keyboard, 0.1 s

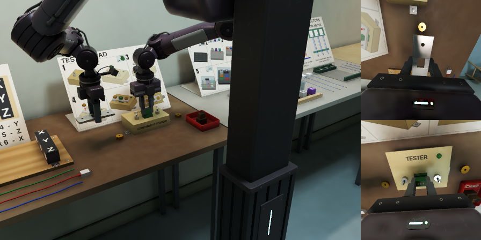R -137 530 1174, 0 100 0, 84 0 55, 25. L -300 486 1026, 0 100 0, 55 0 -84, 41. Base. Camera 602, -1 44 90, 100 1 0

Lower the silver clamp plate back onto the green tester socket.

R> z13 L> x10
